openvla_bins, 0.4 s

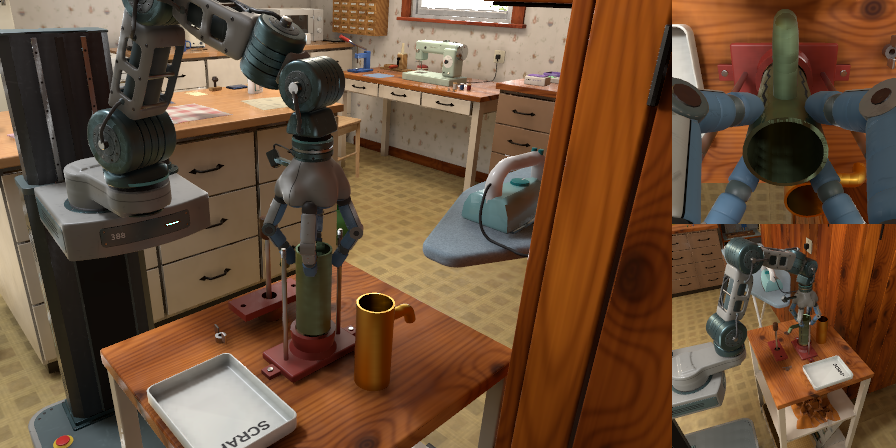R -36 49 843, -1 92 40, 100 4 -5, 50, tips 0 -33 156, 34 0 157, 0 36 157, -35 0 157. Camera 564, 2 -92 -40

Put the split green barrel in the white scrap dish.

133 94 94 127 140 133 56 128 127 128 128 129 128 128 128 128 128 129 128
